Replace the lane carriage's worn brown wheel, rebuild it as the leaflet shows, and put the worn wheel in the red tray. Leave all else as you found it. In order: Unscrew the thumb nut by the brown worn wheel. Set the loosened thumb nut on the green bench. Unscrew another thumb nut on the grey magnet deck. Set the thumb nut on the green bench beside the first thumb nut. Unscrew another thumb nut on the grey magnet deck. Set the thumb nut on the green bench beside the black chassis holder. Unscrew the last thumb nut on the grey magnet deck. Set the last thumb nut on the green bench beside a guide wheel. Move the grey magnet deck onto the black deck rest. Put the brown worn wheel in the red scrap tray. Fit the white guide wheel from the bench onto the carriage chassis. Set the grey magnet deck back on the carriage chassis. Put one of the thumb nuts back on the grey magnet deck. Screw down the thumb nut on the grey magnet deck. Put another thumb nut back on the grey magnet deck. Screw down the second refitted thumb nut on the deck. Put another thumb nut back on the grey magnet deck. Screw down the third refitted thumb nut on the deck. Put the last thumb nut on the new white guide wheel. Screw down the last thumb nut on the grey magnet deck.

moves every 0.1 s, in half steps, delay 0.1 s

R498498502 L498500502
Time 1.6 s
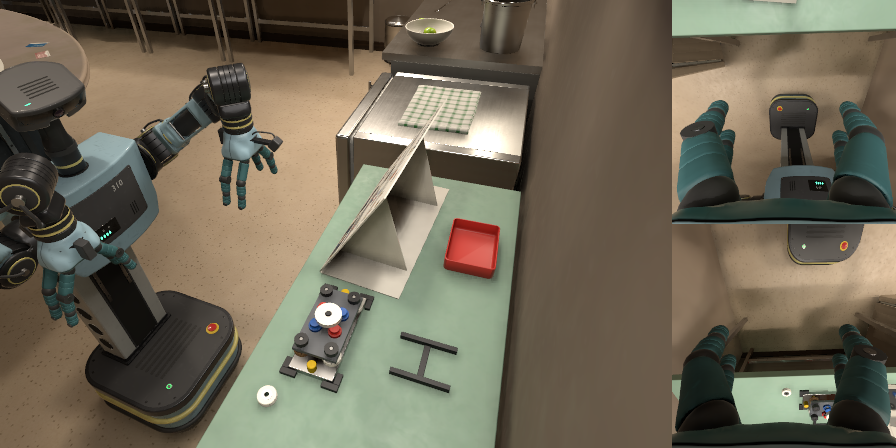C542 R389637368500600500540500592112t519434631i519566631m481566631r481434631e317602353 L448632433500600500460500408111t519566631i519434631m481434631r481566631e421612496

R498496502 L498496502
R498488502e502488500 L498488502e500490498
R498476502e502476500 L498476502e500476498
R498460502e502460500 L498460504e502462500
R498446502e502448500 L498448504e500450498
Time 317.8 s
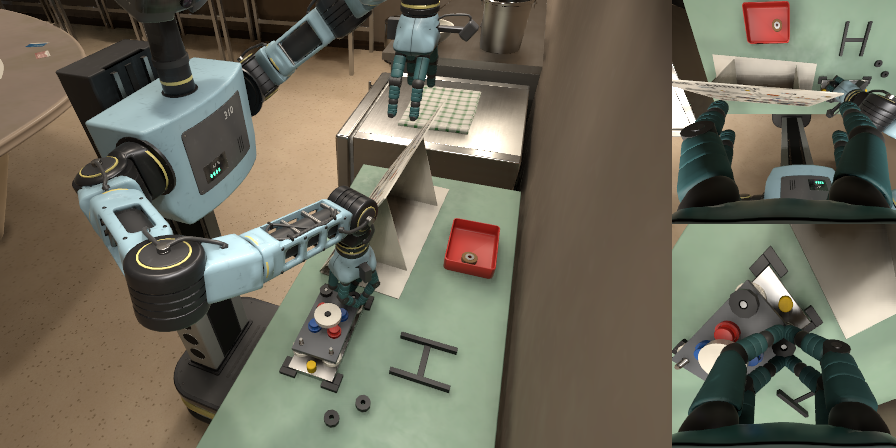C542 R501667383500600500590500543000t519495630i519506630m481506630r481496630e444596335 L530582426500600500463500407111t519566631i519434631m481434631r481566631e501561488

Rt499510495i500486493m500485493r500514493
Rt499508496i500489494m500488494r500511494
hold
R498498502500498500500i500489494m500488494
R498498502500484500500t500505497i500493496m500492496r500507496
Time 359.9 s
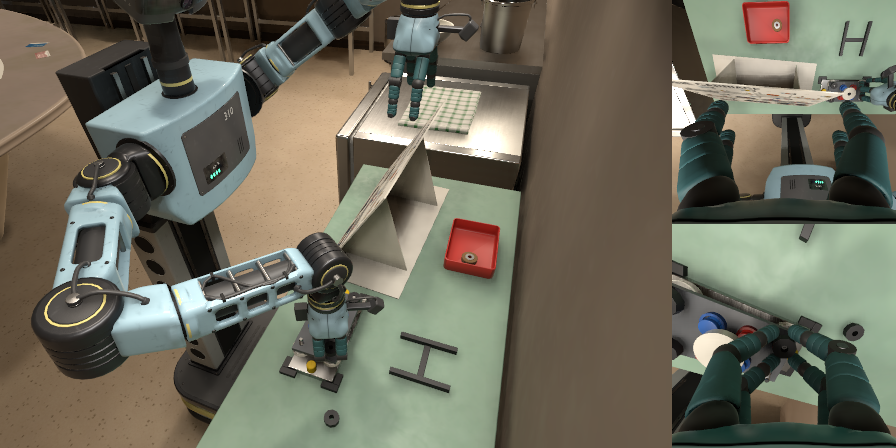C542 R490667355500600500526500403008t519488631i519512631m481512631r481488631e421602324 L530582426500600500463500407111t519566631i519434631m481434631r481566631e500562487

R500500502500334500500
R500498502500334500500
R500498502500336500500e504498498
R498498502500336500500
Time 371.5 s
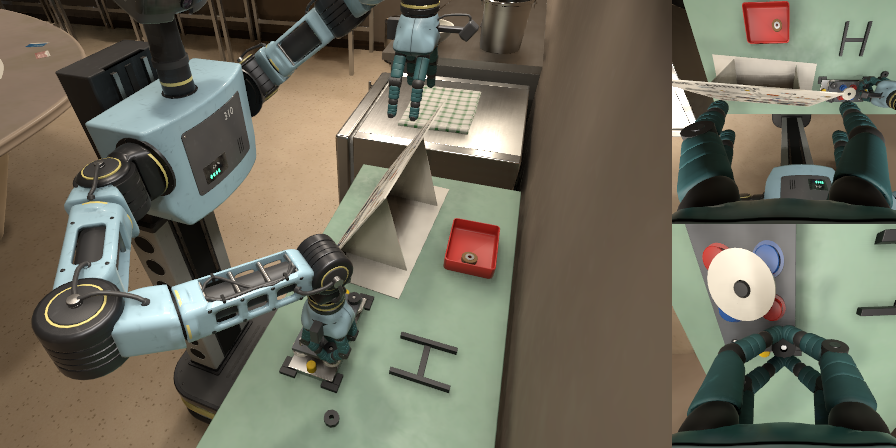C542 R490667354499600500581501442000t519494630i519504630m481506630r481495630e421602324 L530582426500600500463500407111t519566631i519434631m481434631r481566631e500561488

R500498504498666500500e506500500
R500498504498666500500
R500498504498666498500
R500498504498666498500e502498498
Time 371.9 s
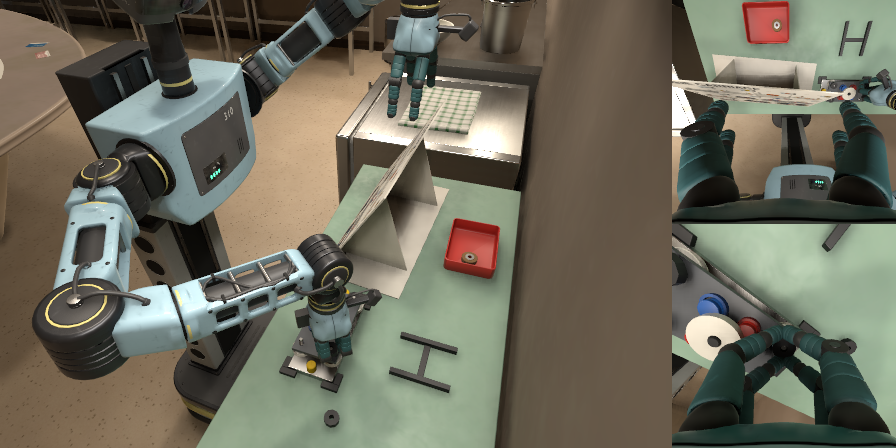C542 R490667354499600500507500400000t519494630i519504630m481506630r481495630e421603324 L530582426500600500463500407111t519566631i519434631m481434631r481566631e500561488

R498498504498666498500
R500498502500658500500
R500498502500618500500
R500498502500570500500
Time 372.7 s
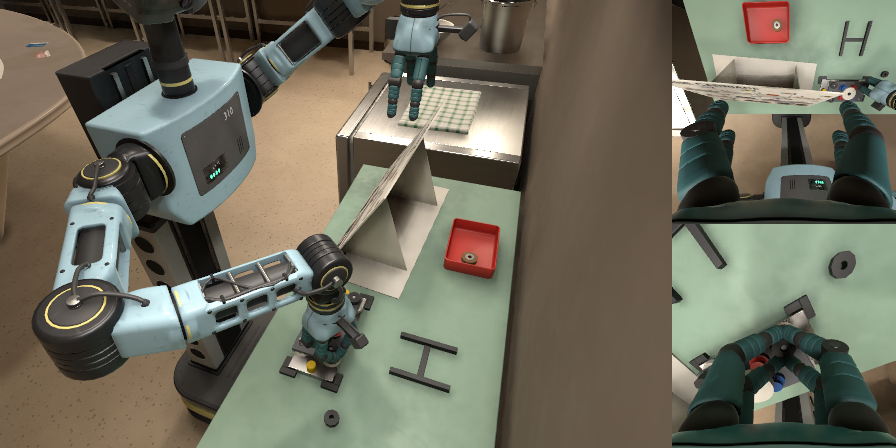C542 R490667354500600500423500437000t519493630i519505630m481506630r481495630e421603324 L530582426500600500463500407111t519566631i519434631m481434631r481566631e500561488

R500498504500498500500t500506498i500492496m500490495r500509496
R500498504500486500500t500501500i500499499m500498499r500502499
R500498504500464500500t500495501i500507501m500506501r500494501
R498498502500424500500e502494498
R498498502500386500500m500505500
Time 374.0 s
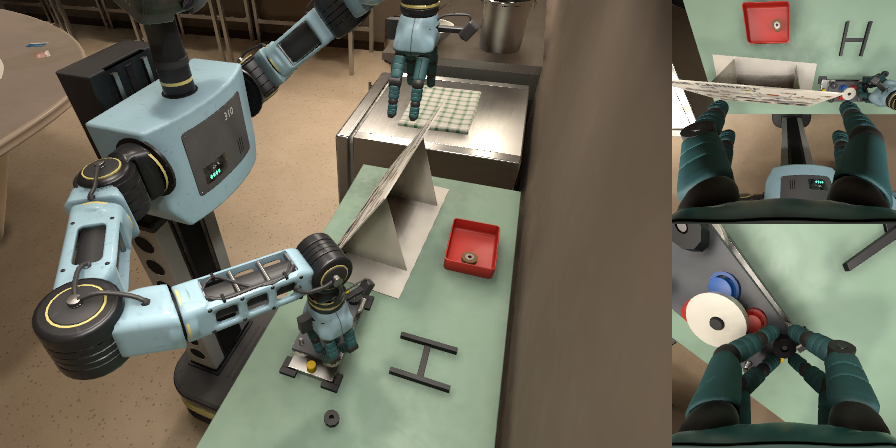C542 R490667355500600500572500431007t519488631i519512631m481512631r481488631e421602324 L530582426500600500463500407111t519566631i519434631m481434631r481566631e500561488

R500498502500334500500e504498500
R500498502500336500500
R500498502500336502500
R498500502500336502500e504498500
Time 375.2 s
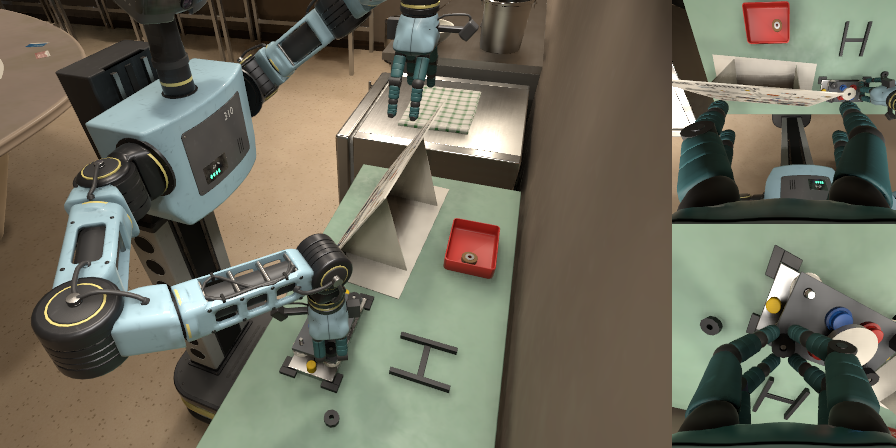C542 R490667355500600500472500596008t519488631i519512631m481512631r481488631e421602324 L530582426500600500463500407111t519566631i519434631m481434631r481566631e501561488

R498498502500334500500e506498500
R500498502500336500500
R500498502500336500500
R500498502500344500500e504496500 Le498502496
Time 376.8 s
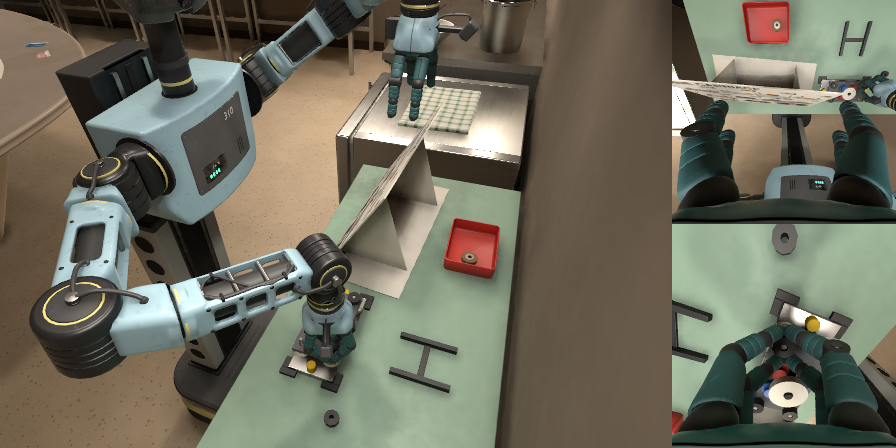C542 R490667354500600500401500517000t519493632i519507632m481508631r481493631e421602324 L530582426500600500463500407111t519566631i519434631m481434631r481566631e500561488

R500498502500666500500t500512493i500482490m500483491r500517491
R498498504500668500500t500513493i500481489m500481489r500518490e506498500
R500498502500670500500m500482490
R498498504500670500500
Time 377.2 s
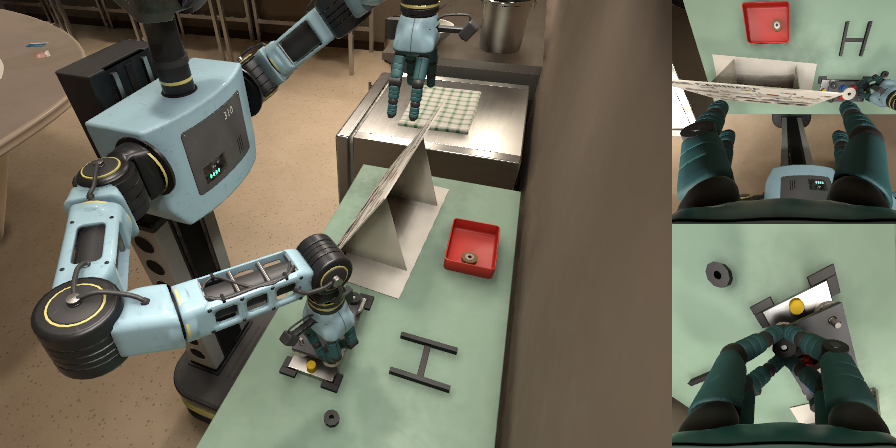C542 R490667354500600500449500586000t519494630i519505630m481506630r481495630e421602324 L530582426500600500463500407111t519566631i519434631m481434631r481566631e501561488

R500498504500670500500i500482490e504500500
R500496504500670500500
R500496502500670500500
R500496502500670500500e504500500
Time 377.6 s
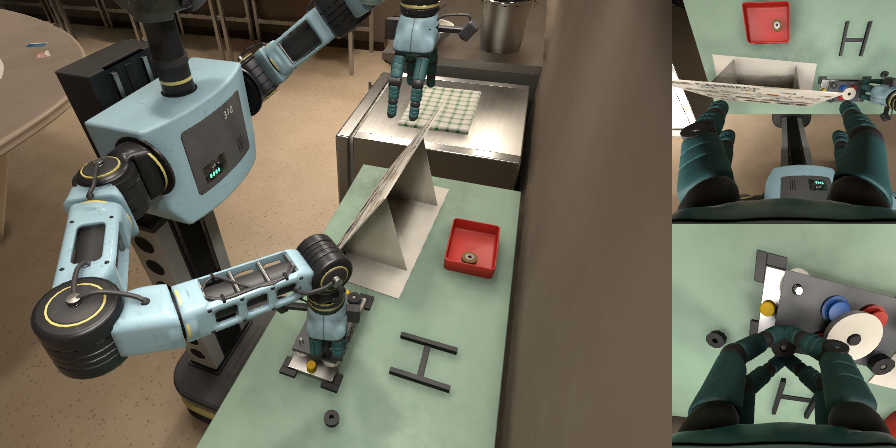C542 R490667354500600500536500593000t519494630i519505630m481506630r481495630e421602324 L530582426500600500463500407111t519566631i519434631m481434631r481566631e501561488

R498498502500670500500
R498498504498670500500
R498498504498670500500e504498500
R500496504498670500500
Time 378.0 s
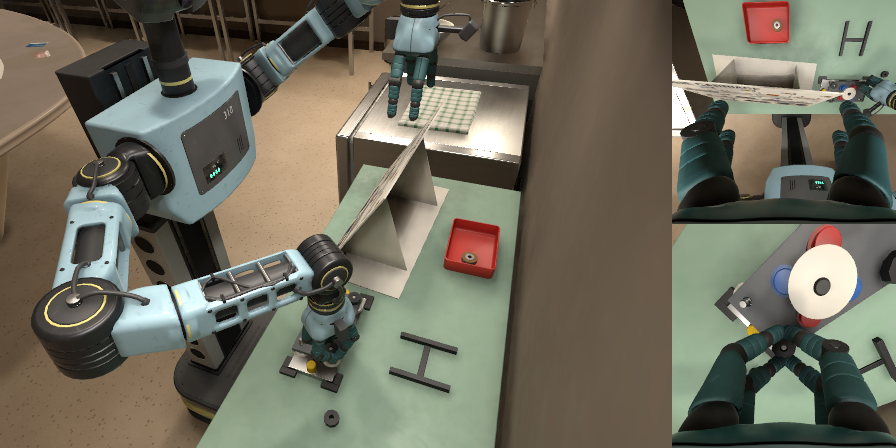C542 R490667354499600500595501530000t519494630i519505630m481506630r481495630e421602324 L530582426500600500463500407111t519566631i519434631m481434631r481566631e501561488

R500496502500668498500
R500496502500668498500e502500500
R498496502500668498500
R498496504500670500500
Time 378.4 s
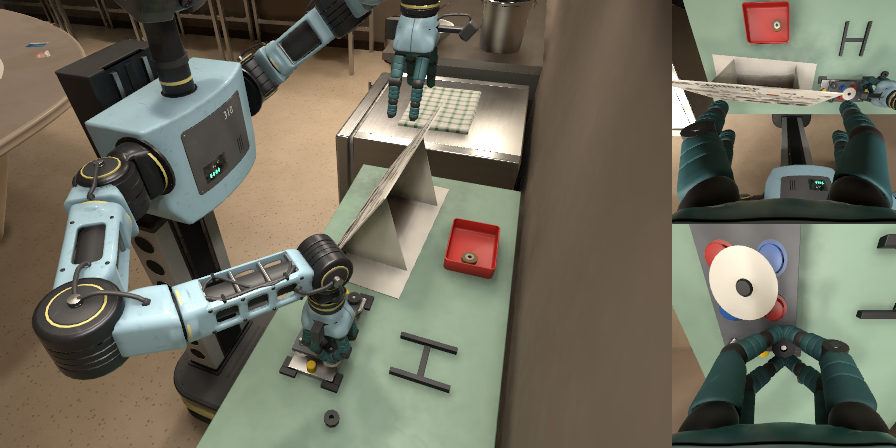C542 R490667354500600500583500445000t519494630i519505630m481506630r481495630e421602324 L530582426500600500463500407111t519566631i519434631m481434631r481566631e501561488

R500498504500670500500e504500500
R500498504498662500500
R500496504498620500500
R498496504498572500500
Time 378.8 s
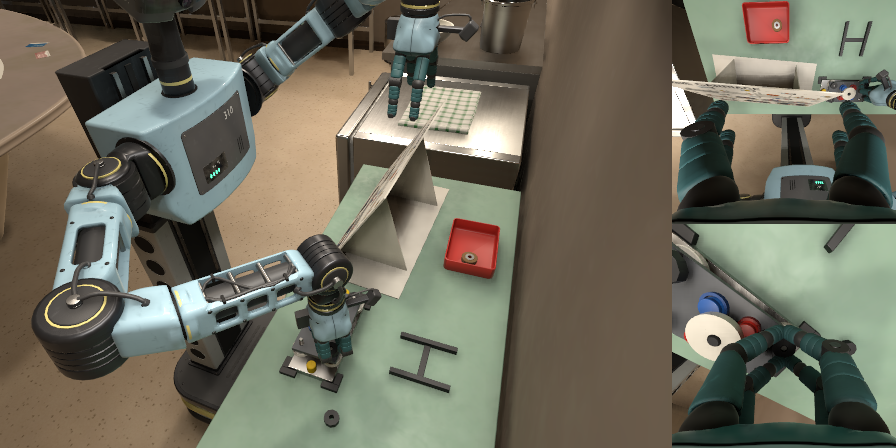C542 R490667354499600500511500401000t519495630i519505630m481506630r481495630e421602324 L530582426500600500463500407111t519566631i519434631m481434631r481566631e500561488

hold
hold
Rt500510495i500484492m500485492r500514492
Rt500508496i500487494m500487494r500511494
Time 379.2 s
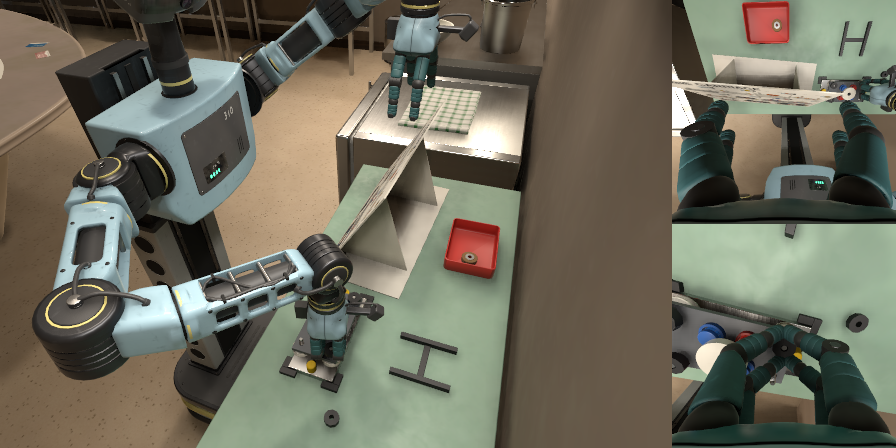C542 R490667354499600500489500401000t519495630i519505630m481506630r481495630e421602324 L530582426500600500463500407111t519566631i519434631m481434631r481566631e500561488

Rt500506498i500491496m500491496r500508496
R500496502t500501500i500498499m500497499r500501500
R500492502500494500500t500493500i500507500m500507500r500492500
R500482502500468500500t500482500i500518500m500518500r500481501
R500470502500436500500r500482500
R498474502500398500500i500514500r500485500e500490502
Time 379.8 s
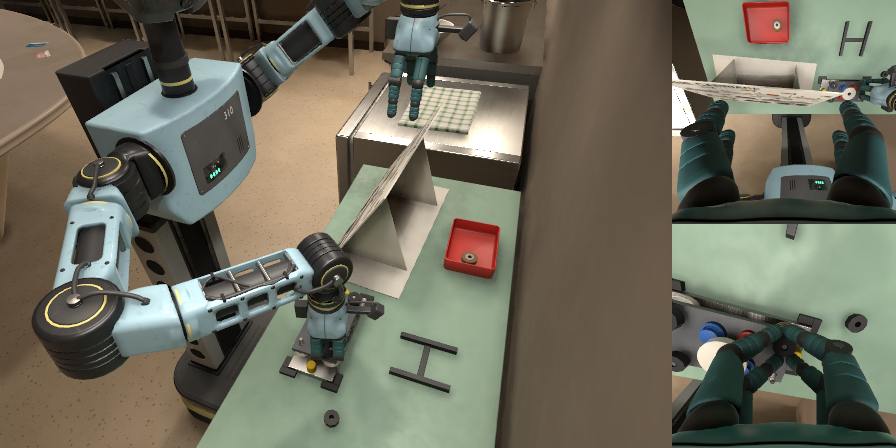C542 R490666355500600500497500400015t519484631i519515631m481516631r481485631e421602324 L530582426500600500463500407111t519566631i519434631m481434631r481566631e501561488

R498482502500372500500r500493500e500492500
R498492502500356500500i500503500m500502500e500494500
R498496502500350500500e504494502
R500496502500348500500
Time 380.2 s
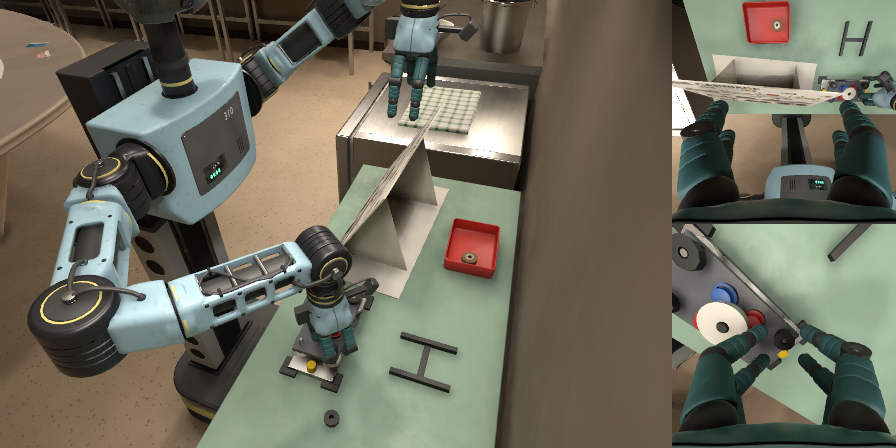C542 R490663355500600500558500419032t519476631i519525631m481525631r481475631e421601323 L530582426500600500463500407111t519566631i519434631m481434631r481566631e500562487

R500496502500348500500
R500498502500346502500
R498498502500346502500
R498498502500346502500e502502500
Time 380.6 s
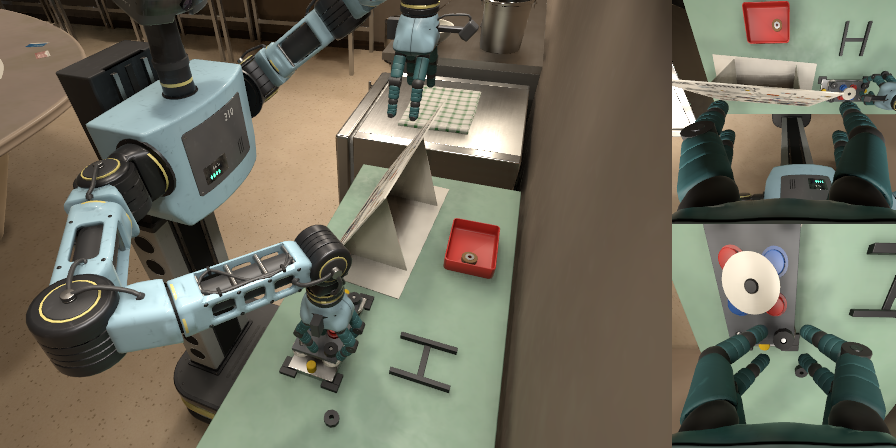C542 R490663354500600500599500486033t519476631i519525631m481525631r481475631e421601324 L530582426500600500463500407111t519566631i519434631m481434631r481566631e500562487

R500498502500348500500
R508498500496356498500
R516498499492364494500e506496502
R520496497490372488500e500494500
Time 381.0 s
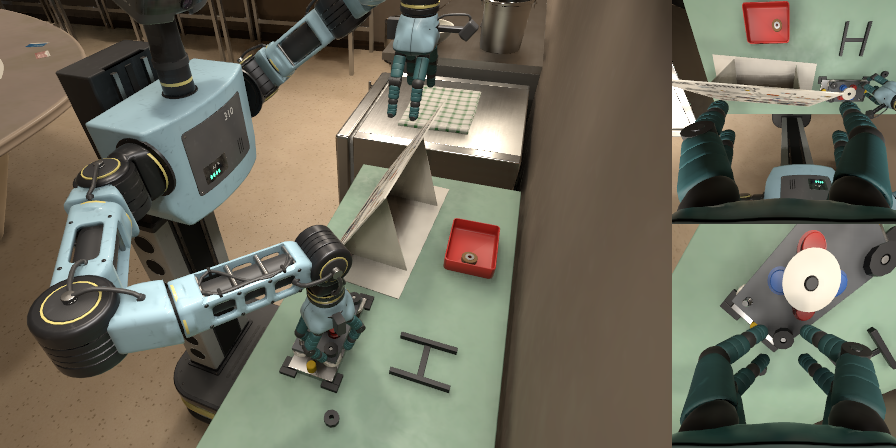C542 R491663354501600499579500561033t519476631i519525631m481525631r481475631e421601324 L530582426500600500463500407111t519566631i519434631m481434631r481566631e500562487

R520498497491380486500
R516504501492400488500
R510514502494420492500
R504522506498440496500
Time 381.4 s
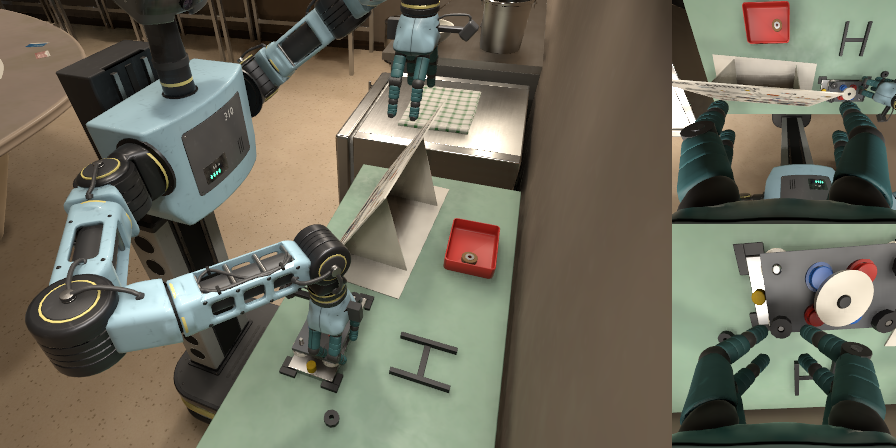C542 R494663354508600497530500595033t519476631i519525631m481525631r481475631e420601323 L530582426500600500463500407111t519566631i519434631m481434631r481566631e500562487

R502524506498456498500
R500520504500472498500
hold
hold
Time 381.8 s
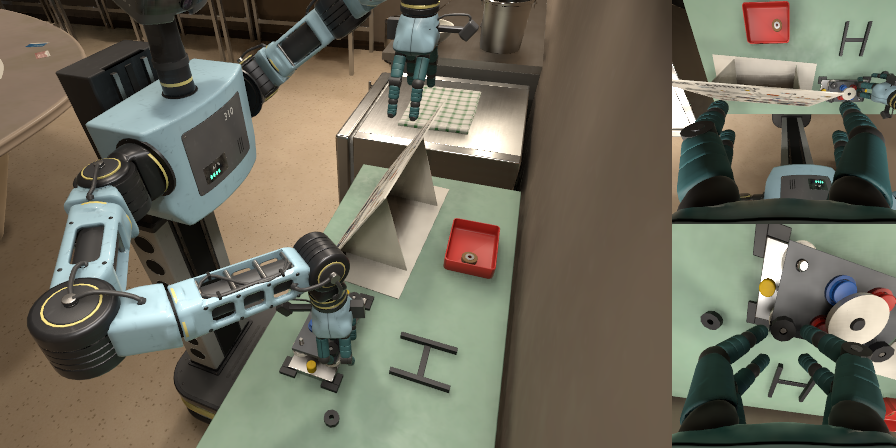C542 R495667354510599499507500600032t519476631i519525631m481525631r481475631e420602323 L530582426500600500463500407111t519566631i519434631m481434631r481566631e500562487

R498500504500498500500
hold
hold
Rt500502500i500498500m500498500r500502500
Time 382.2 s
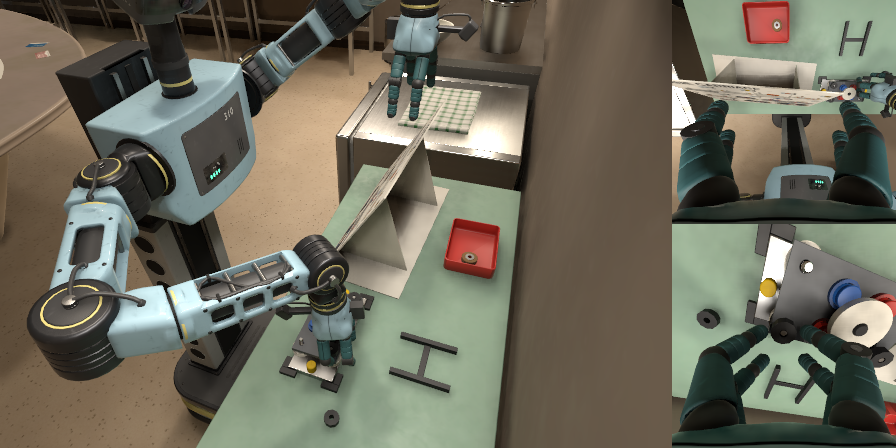C542 R495667354510599499505500600032t519476631i519524631m481525631r481475631e420603323 L530582426500600500463500407111t519566631i519434631m481434631r481566631e500562487

R498498502t500506500i500494500m500494500r500506500
Rt500509497i500486496m500486496r500515496
Rt500519492i500471487m500471487r500530487
Rt500527486i500461476m500461476r500539476
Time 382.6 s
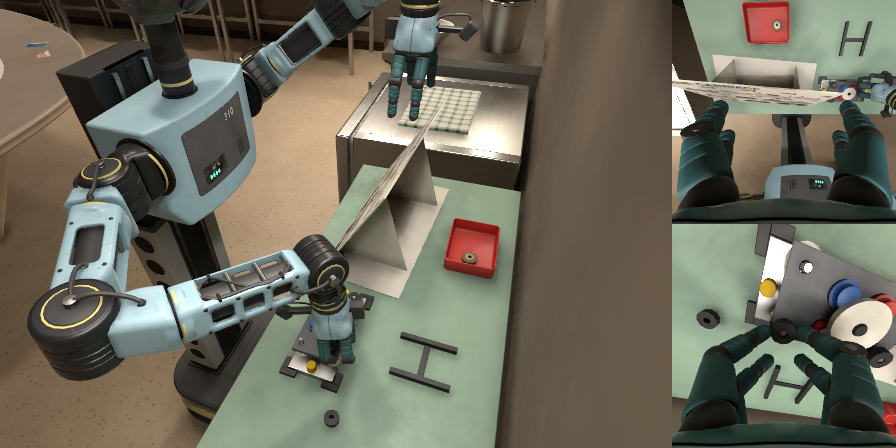C542 R495667354510599499505500600021t519481630i519518630m481512628r481488628e420603323 L530582426500600500463500407111t519566631i519434631m481434631r481566631e500562487

Rt500527486i500461475m500469479r500531479
Rt499527486i500460474m500475483r500525483
Ri500461475
R498496502
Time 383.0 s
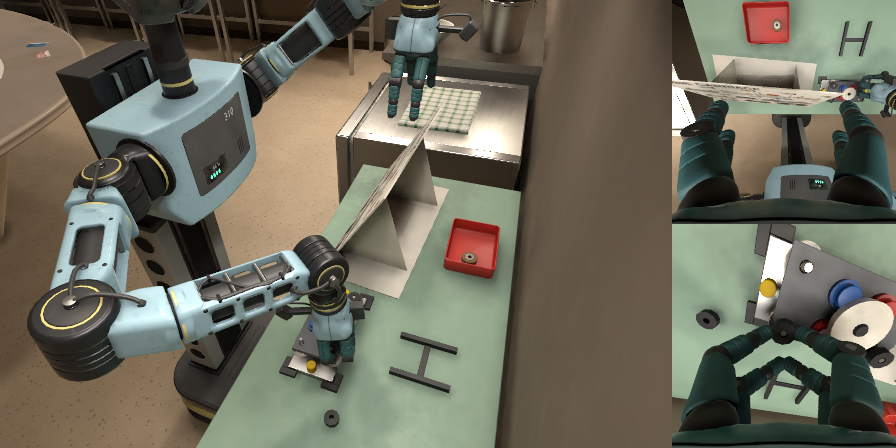C542 R495667354510599500505500600019t518482629i519517630m481505625r481495625e420603323 L530582426500600500463500407111t519566631i519434631m481434631r481566631e500562487

R498496500500514500500t500527487
R498496496500536500500
R496496494498554500500
R496496494498566500500
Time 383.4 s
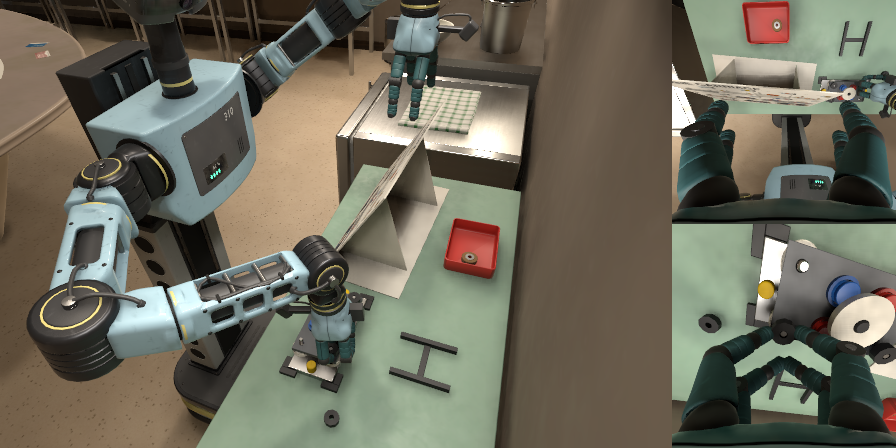C542 R494667354510599498519500598018t518483629i519517630m481505625r481495625e420603323 L530582426500600500463500407111t519566631i519434631m481434631r481566631e500562487

R496496494498570500500e508496500
R494496494500572500500
R494496494500572500500
R492496494500572500500
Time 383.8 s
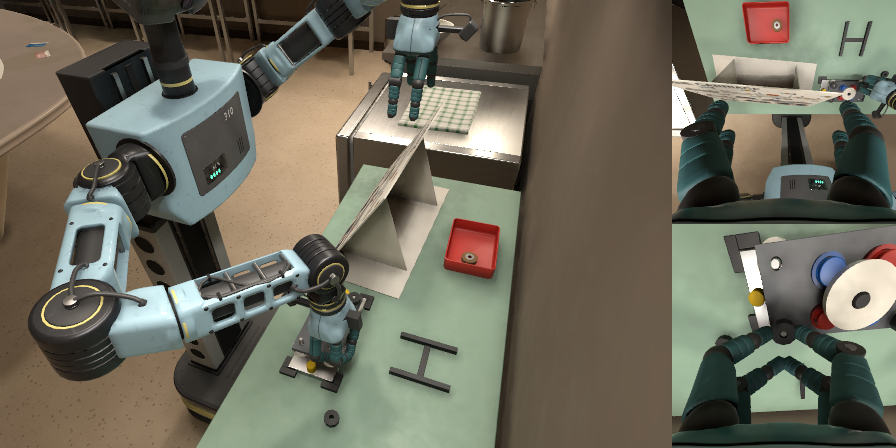C542 R494667352509599494554500584019t518483629i519517630m481505625r481495625e420602323 L530582426500600500463500407111t519566631i519434631m481434631r481566631e500562487

R492496494500572500500
R490496496500572500500
R490496496500572500500e508496500
R490496498500572500500e510494502
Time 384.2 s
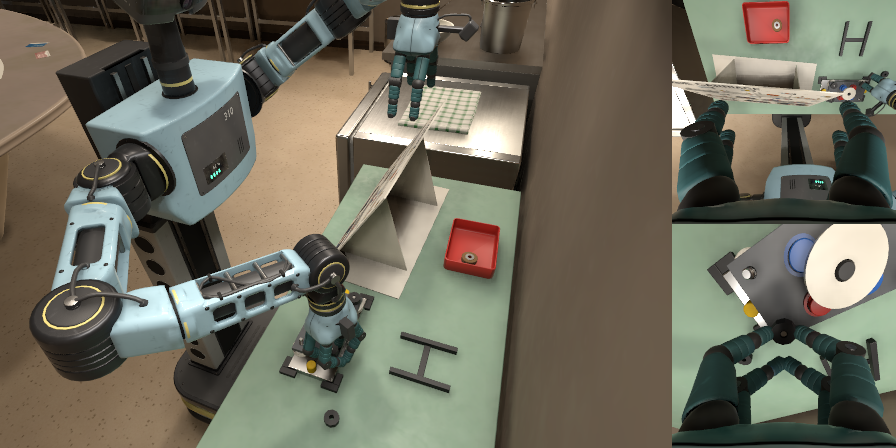C542 R493667351506599492581500558019t518483629i519517630m481505625r481495625e420603323 L530582426500600500463500407111t519566631i519434631m481434631r481566631e500562487

R490496498500572500500
R490496498500572500500i499460474
R488496500500572500500
R488496500500572502500
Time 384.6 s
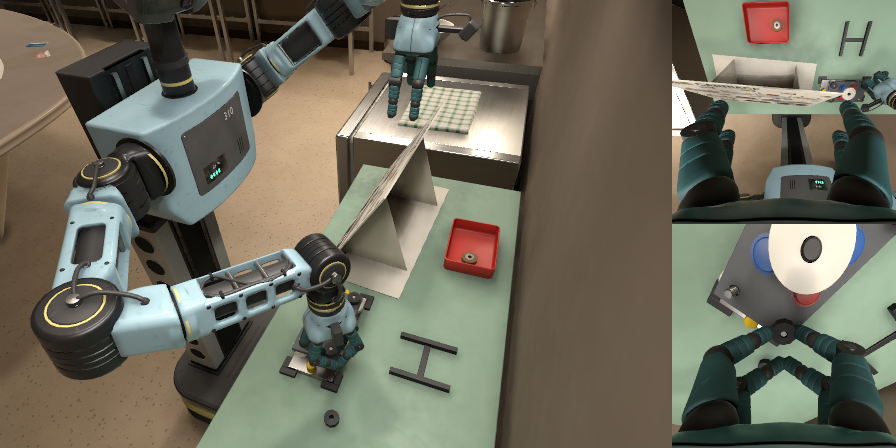C542 R491667350503599490597500524018t518483629i519517630m481505625r481495625e421602324 L530582426500600500463500407111t519566631i519434631m481434631r481566631e500561488

R488496502500572502500
R488496502500572500500
R488496504498572500500i499461474
R488496506500572500500i499461474
